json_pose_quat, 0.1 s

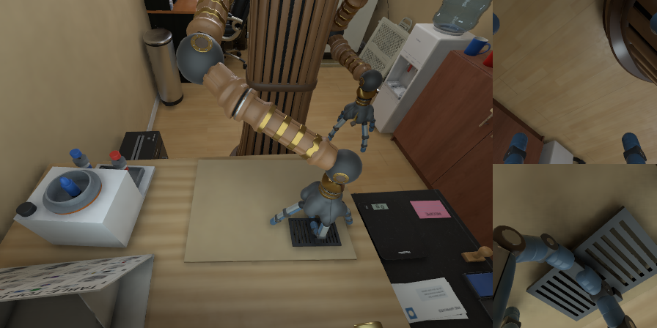R 692 10 805, 0 0 -100, 100 0 0, 10, tips 0 -15 162, 124 0 173, 0 15 162, -127 0 172. L 201 324 751, 0 10 -99, 20 -97 -10, 195, tips 0 110 179, 110 0 179, 0 -110 179, -110 0 179. Base. Camera 1029 -240 1492, -65 5 -76, 3 100 4
{"right": {"position": [0.692, 0.010, 0.805], "rotation": [0.001, 0.708, 0.707, -0.001], "gripper": 0.010, "thumb": [0.000, -0.015, 0.162], "index": [0.124, 0.000, 0.173], "middle": [0.000, 0.015, 0.162], "ring": [-0.127, 0.000, 0.172]}, "left": {"position": [0.201, 0.324, 0.751], "rotation": [0.052, -0.993, -0.102, -0.004], "gripper": 0.195, "thumb": [0.000, 0.110, 0.179], "index": [0.110, 0.000, 0.179], "middle": [0.000, -0.110, 0.179], "ring": [-0.110, 0.000, 0.179]}, "base": [0.000, 0.000, 0.000]}

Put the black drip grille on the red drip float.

{"right": {"position": [0.679, -0.012, 0.819], "gripper": 0.000, "thumb": [0.000, -0.004, 0.154], "index": [0.120, 0.000, 0.175], "middle": [0.000, -0.001, 0.149], "ring": [-0.121, 0.000, 0.175]}}
